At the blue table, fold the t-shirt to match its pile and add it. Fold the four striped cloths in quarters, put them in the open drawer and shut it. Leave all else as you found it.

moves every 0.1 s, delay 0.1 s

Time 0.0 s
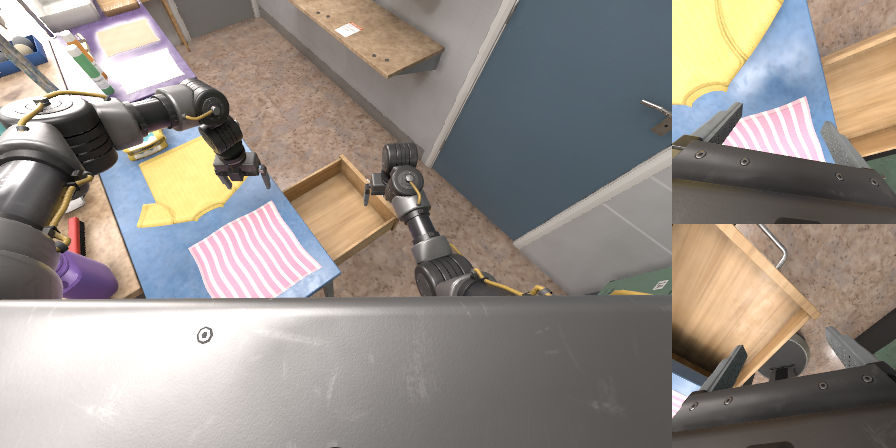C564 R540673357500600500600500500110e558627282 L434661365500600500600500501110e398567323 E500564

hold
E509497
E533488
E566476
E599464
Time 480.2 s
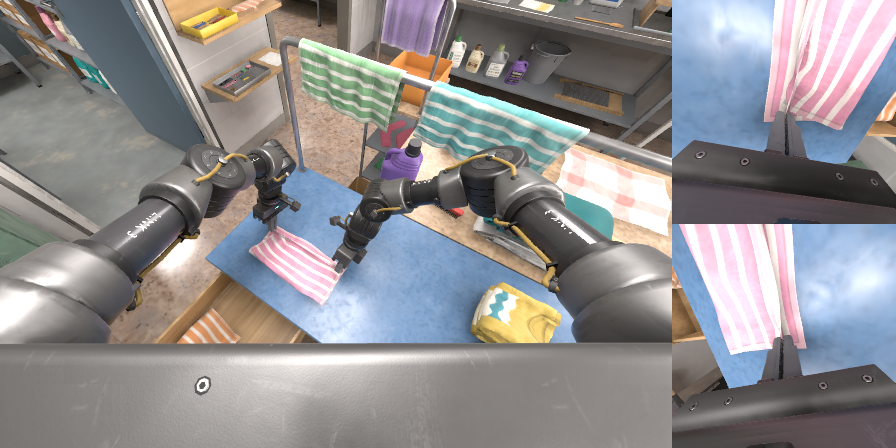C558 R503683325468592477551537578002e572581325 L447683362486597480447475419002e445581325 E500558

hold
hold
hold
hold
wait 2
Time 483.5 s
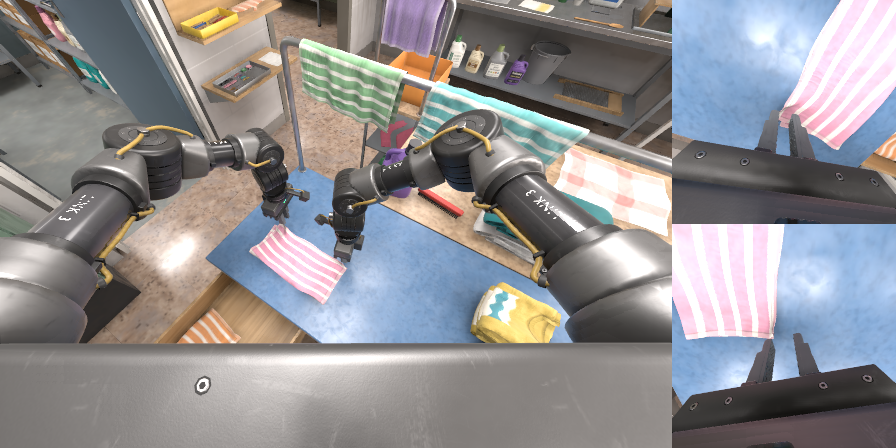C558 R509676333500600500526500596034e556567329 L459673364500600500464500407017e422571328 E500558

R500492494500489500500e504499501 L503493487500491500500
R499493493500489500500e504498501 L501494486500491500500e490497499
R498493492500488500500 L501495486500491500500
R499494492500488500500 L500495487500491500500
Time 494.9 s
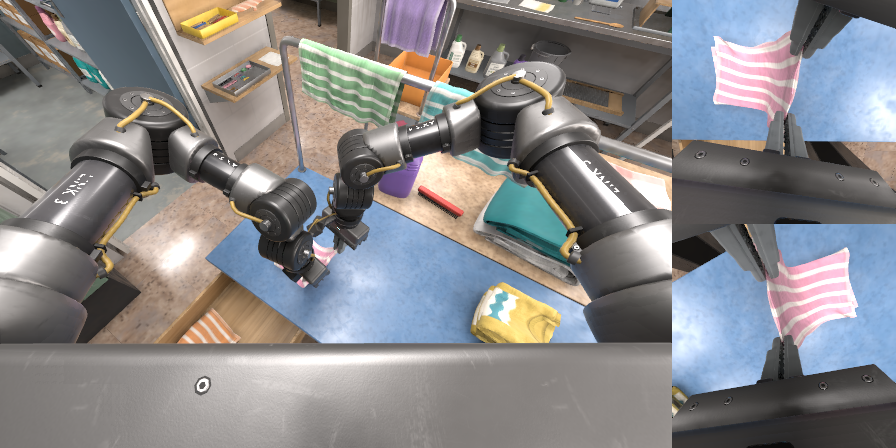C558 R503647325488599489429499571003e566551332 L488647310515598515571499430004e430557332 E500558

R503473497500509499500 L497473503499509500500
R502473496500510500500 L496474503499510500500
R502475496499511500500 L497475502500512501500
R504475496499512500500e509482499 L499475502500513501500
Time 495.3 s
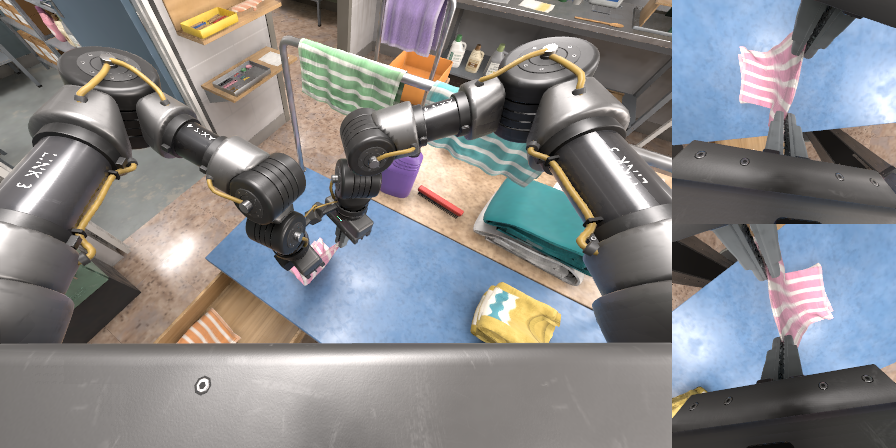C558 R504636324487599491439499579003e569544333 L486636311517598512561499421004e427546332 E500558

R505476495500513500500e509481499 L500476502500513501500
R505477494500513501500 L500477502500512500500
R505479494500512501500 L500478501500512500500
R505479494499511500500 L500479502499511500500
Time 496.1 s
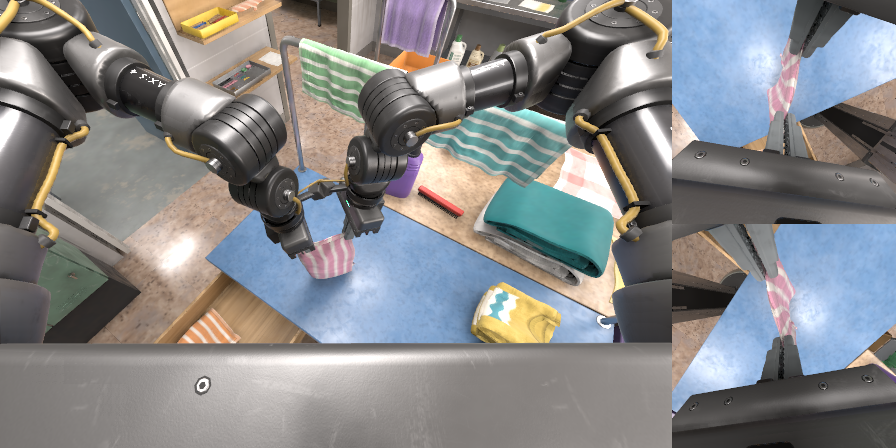C558 R508618319483598495469499595003e577532331 L487618312519598506532500405004e421530330 E500558

R505486494500508500500 L501486501500508500500
R504487495500507500500 L501487501500508500500
R503489496499507500500 L501489501500507501500
R503491496499506500500 L501491502500506501500
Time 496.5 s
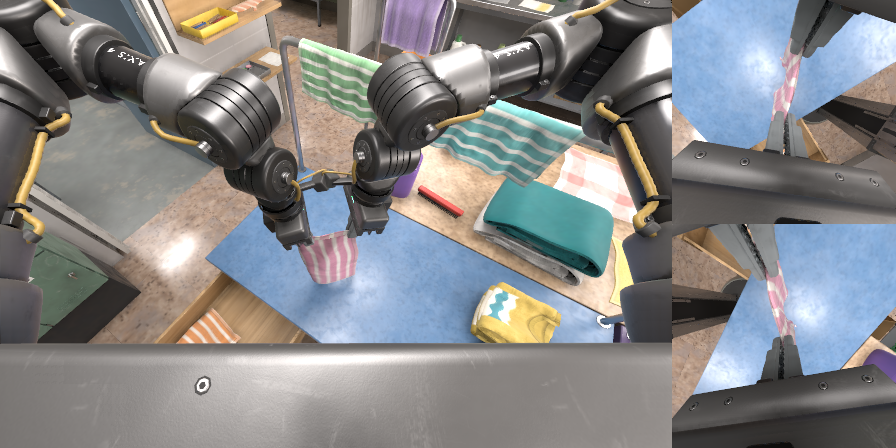C558 R509612317482598497481499598003e579528330 L487612313520598504520500402004e419526329 E500558

R503494497 L501495501
L500498500
hold
hold
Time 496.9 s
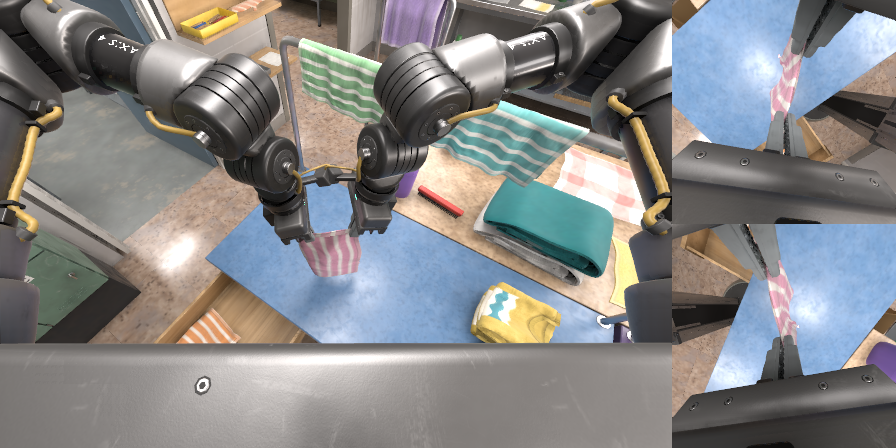C558 R510609316482598498486500599003e580526330 L488609313520598503514500401004e419524329 E500558

hold
hold
hold
hold
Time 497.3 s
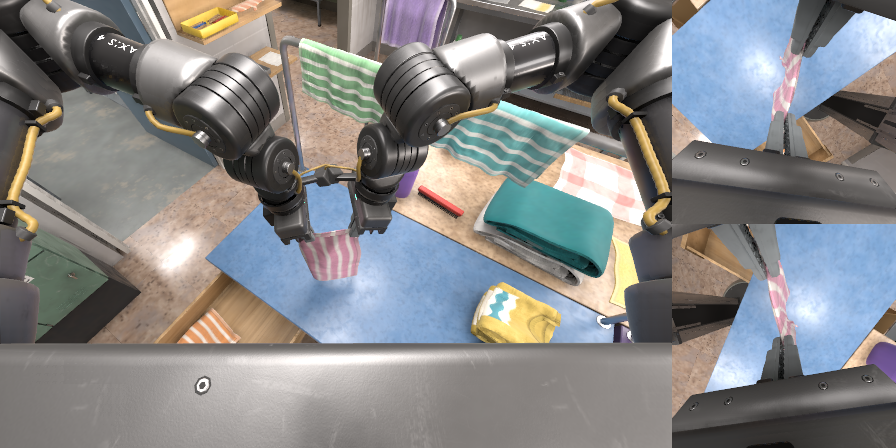C558 R510609316482598498486500599003e580526330 L488609313520598503514500401004e419524329 E500558

hold
hold
hold
B500500503
B500500510
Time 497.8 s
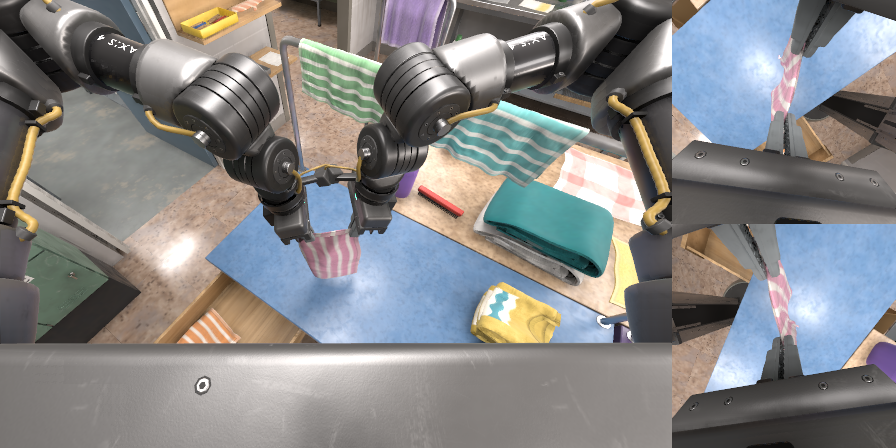C558 R510609316482598498486500599003e580526330 L488609313520598503514500401004e419524329 E500558

B500500521
R499500500 B500500531
R498500500500500499500 B500500541
L496501500 B500500550
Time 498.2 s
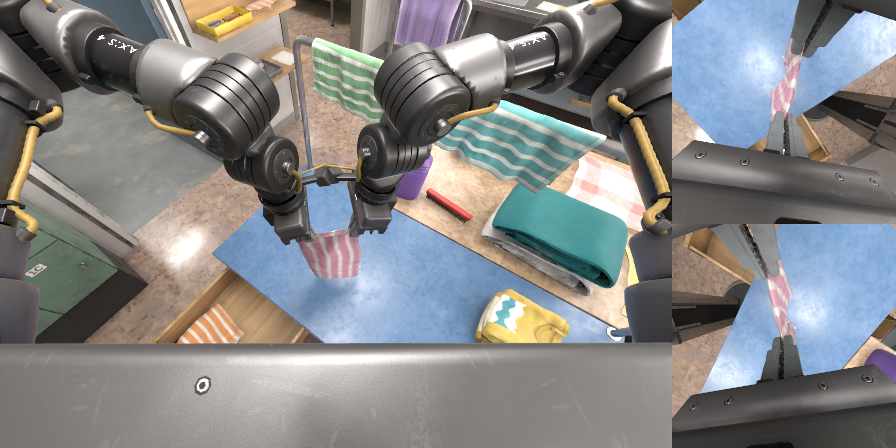C558 R510609316482598498486500599003e579526330 L488609313520598503514500401004e418524329 E500558

B500500558
R499500500 B500500564
B500500571
B500500575
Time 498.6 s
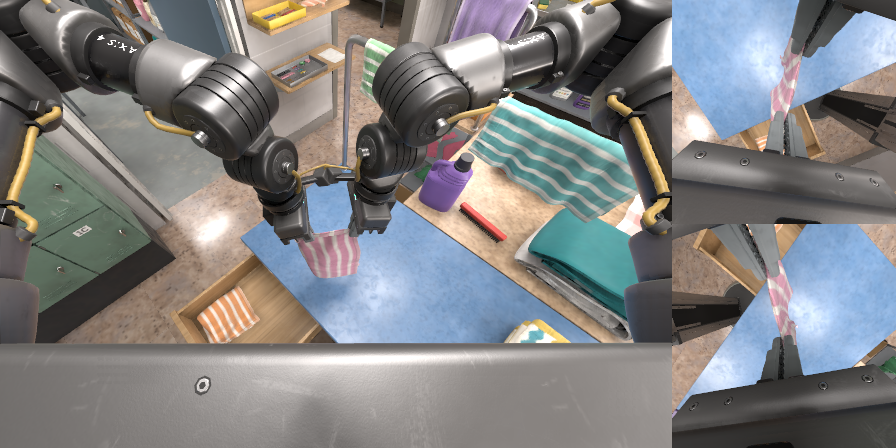C558 R510609316482598498486500599003e579526330 L488609313520598503514500401004e418524329 E500558

B500500577
B500500580
L498500499 B500500580
R500500499 B500500580
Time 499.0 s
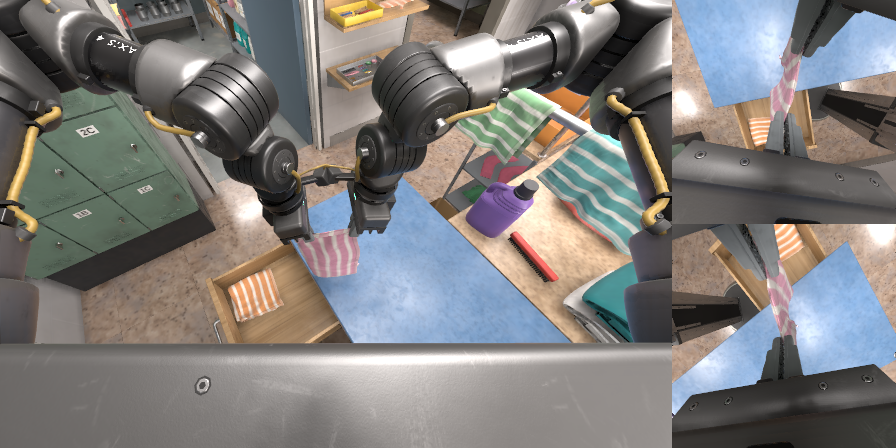C558 R510609316483598498486500599003e579526330 L488609313520598503514500401004e419524329 E500558

B500500577
B500500573
B500500569
B500500562
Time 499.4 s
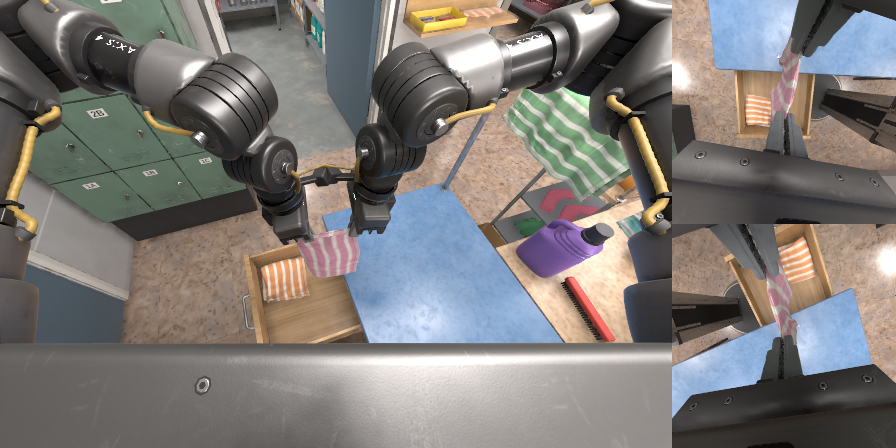C558 R510609316483598498486500599003e579526330 L487609313520598503514500401004e419524329 E500558

B500500555
L501500500 B500500547
B500500538
R502501500 B500500529
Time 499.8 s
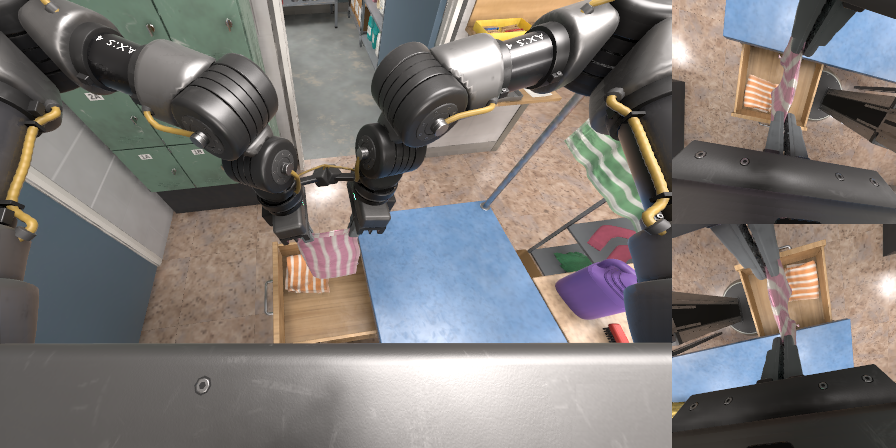C558 R510609316483598498486500599003e580526330 L487609313520598503514500401004e419524329 E500558

B500500518
R502500500 B500500508
L502500500
hold
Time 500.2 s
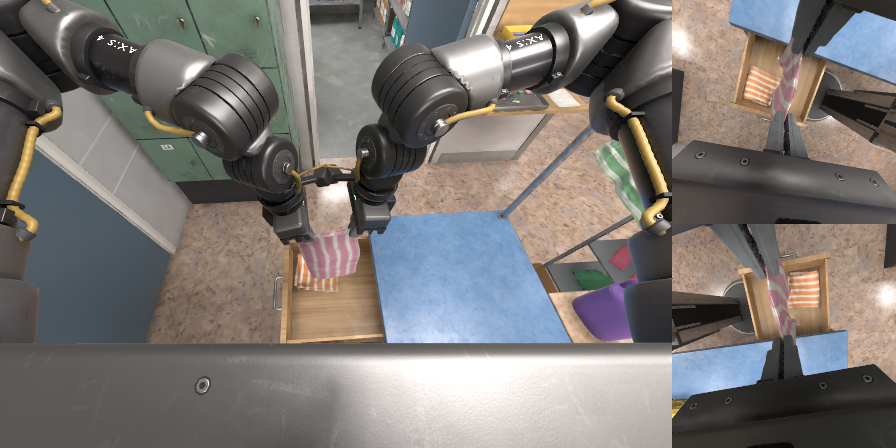C558 R510610316483598498486500599003e580526330 L488609313520598503514500401004e419524329 E500558

hold
hold
hold
hold
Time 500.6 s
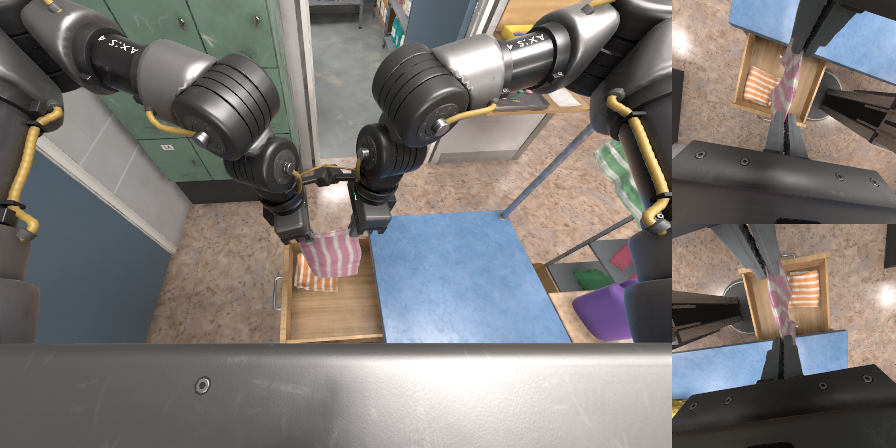C558 R510609316483598498486500599003e579526330 L488609313519598503514500401004e419524329 E500558

hold
hold
hold
hold
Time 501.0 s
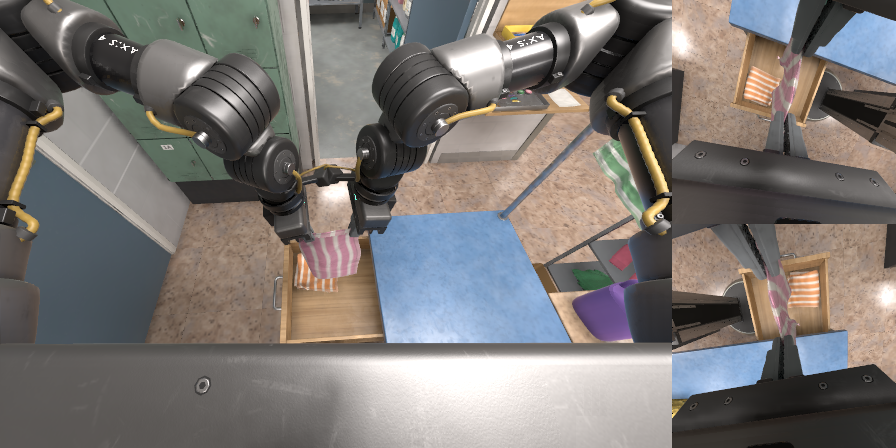C558 R510609316483598498486500599003e579526330 L488609313519598503514500401004e419524329 E500558

hold
hold
hold
hold
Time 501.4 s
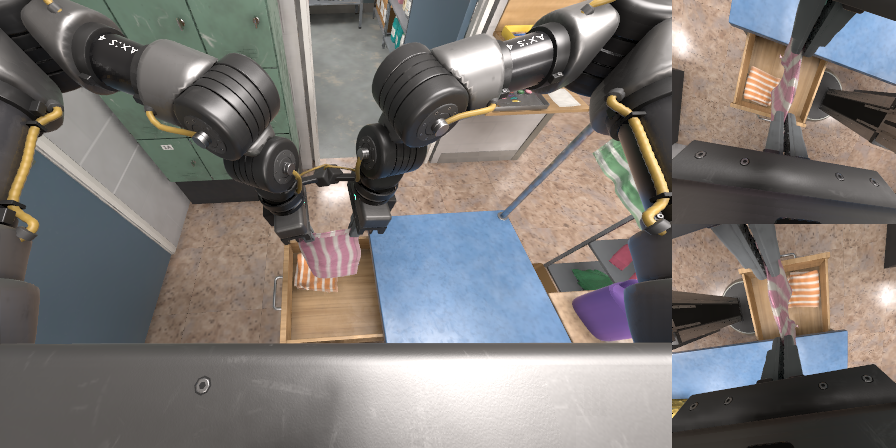C558 R510609316483598498486500599003e580526330 L488609313519598503514500401004e419524329 E500558

R498503496499500500500 L499503496499500500500
R496506491498501500500 L497506492498501500500
R494508489498501500500 L495508490498501500500
R494508488498501500500 L494508490498501500500
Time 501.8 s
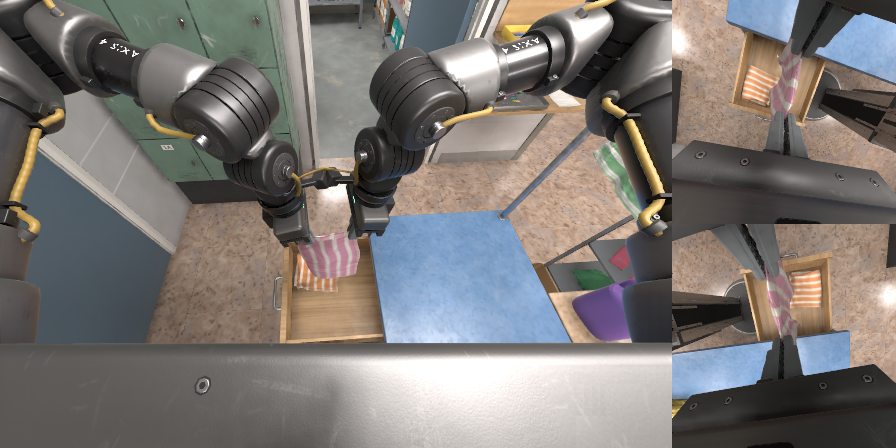C558 R509611315483598496487501599003e578527330 L487611312519598501514499401004e418525329 E500558

R494509488497501499500 L494509489497501500500
R494510487497501499500 L495510488497501500500
R494510487497501500500 L495510488497502500500
R495511486497501500500 L495511488497502500500
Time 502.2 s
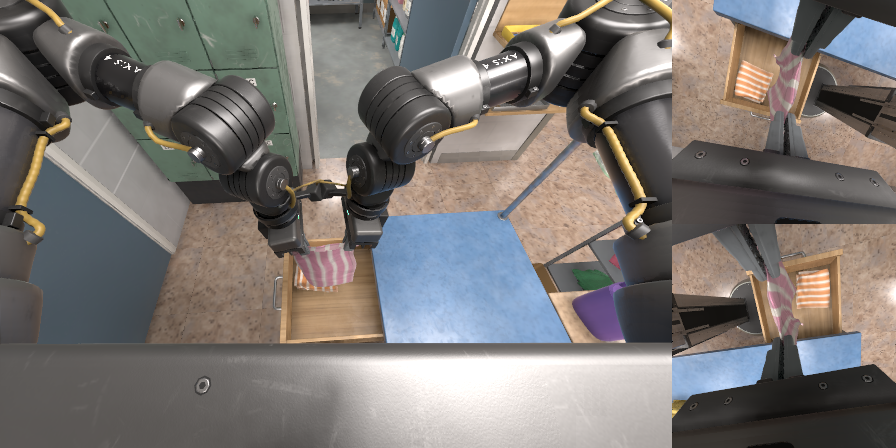C558 R507614310484598493488505599003e574530331 L485614308520598498512495401004e417529330 E500558

R495511486497501500500 L496512487497501500500
R494512485497501500500 L496512486497501500500
R494513485497502500500 L495512485497502500500
R495513485497502499500 L495513485496502500500
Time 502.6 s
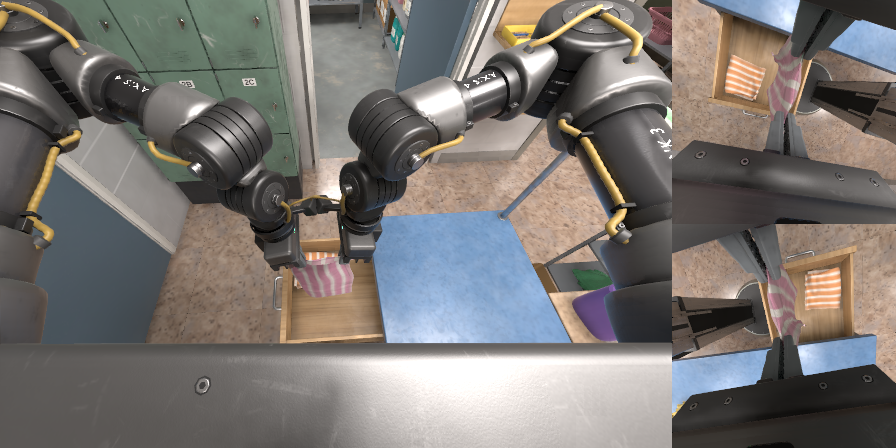C558 R504619304483598489490509599003e571535332 L483619302519598493510491401004e416534330 E500558

R495514484496501499500 L495514485496502501500
R495514484496501500500 L496515485496501501500
R496515483496501500500 L496516484496501500500
R497516482496501500500 L497516482496501500500
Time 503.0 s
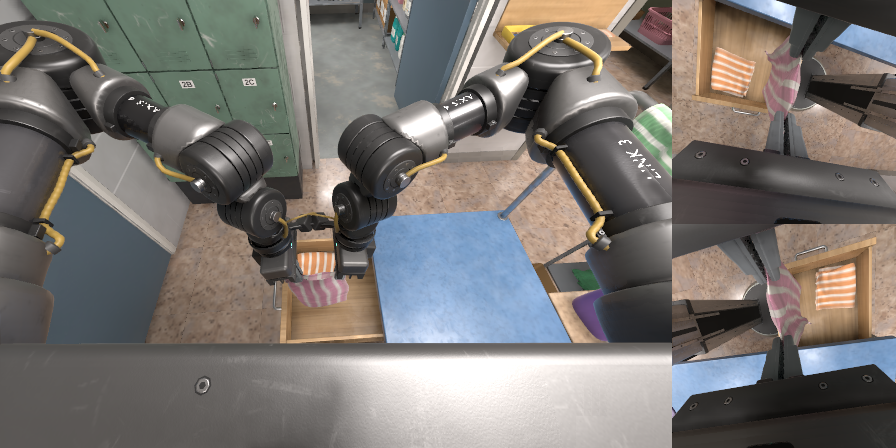C558 R502625298484597485492514599003e567541333 L481625296518598488508486401004e416540331 E500558

R497517480496501500500 L496517480497501500500
R497518479497500500500 L496518479497500500500
R497519478497500500500 L497519478496500499500
R497519478496500500500e490518498 L497519478496500499500
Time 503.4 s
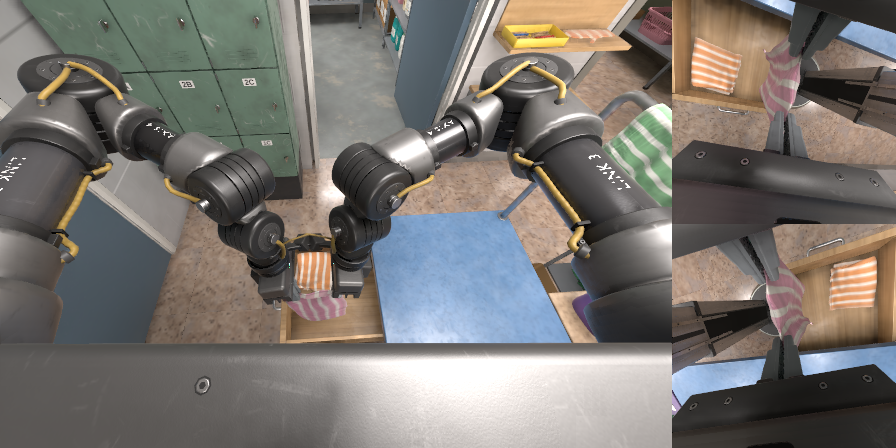C558 R501632290484597480493519598003e563550332 L479632288518597482507481402004e416549331 E500558

R497519480496500500500e491520497 L497520479496500500500
R498519483496500499500e494522497 L498519482496500500500
R499519487496500500500e497521496 L499518488497500500500
R500519492497500500500e500517497 L500518493498500500500
